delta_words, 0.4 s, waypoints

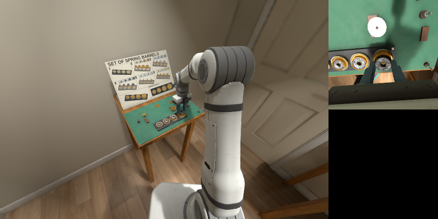R 112 545 555, 6 99 -9, 85 0 53, 36. Base. Camera 595, 0 70 72, 100 0 0

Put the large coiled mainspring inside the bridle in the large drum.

R right 1 down 7 near 2 tipaway 5 tipleft 3 close 3 B500500500
